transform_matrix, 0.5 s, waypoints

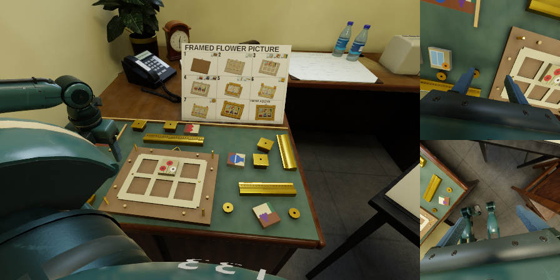R 373 -185 1047, 0 0 -100, 0 -100 0, 110. L 229 534 837, -1 0 -100, 52 -86 0, 66. Base. Head 37 43. Camera 95 50 1273, 58 44 -68, 61 -80 0
right matrix: 1.000 0.000 -0.001 0.373 0.000 -1.000 0.001 -0.185 -0.001 -0.001 -1.000 1.047; gripper: 0.110
left matrix: 0.855 0.519 -0.005 0.229 0.519 -0.855 0.001 0.534 -0.004 -0.003 -1.000 0.837; gripper: 0.066
base: 0.000 0.000 0.000
head: 0.650 0.750

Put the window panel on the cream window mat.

right matrix: 1.000 0.000 -0.001 0.373 0.000 -1.000 0.000 -0.185 -0.001 0.000 -1.000 1.047
left matrix: 0.848 0.530 -0.009 0.147 0.530 -0.848 0.011 0.640 -0.001 -0.014 -1.000 0.827
head: 0.648 0.750
